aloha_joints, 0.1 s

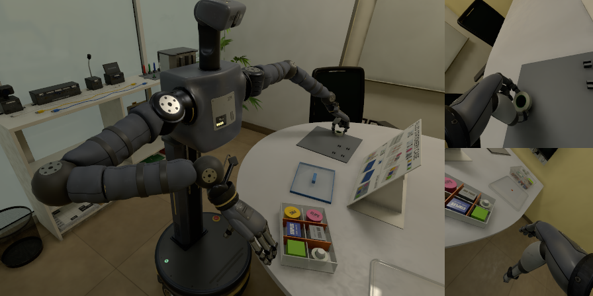R joints 48 81 -51 133 60 -63 41, 440 -280 175, 0 0 -100, 97 26 0, 96, tips 15 -12 123, 21 106 124, 4 106 125, -13 107 122, -28 104 102. L joints 84 94 -125 56 131 -21 -21, 327 811 29, 0 0 -100, -80 -61 0, 27, tips 15 -18 124, 15 -76 125, 6 -44 71, -10 -40 62, -21 -40 56. Torso joints 645. Base. Camera 653 -647 705, -55 66 -52, 76 65 2
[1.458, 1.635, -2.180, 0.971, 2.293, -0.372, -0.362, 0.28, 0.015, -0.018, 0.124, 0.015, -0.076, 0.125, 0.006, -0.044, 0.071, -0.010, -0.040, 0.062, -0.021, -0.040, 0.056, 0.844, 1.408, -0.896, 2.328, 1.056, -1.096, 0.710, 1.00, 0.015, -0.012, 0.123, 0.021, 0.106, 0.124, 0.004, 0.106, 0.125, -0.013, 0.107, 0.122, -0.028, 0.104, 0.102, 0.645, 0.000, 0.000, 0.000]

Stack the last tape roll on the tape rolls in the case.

[1.444, 1.704, -2.013, 1.046, 2.018, -0.456, -0.181, 0.13, 0.016, -0.029, 0.122, 0.017, -0.063, 0.123, 0.006, -0.044, 0.069, -0.010, -0.040, 0.059, -0.021, -0.040, 0.054, 0.844, 1.409, -0.896, 2.329, 1.056, -1.094, 0.709, 1.00, 0.015, -0.012, 0.123, 0.021, 0.106, 0.124, 0.004, 0.106, 0.125, -0.013, 0.107, 0.122, -0.028, 0.104, 0.102, 0.645, 0.000, 0.000, -0.001]
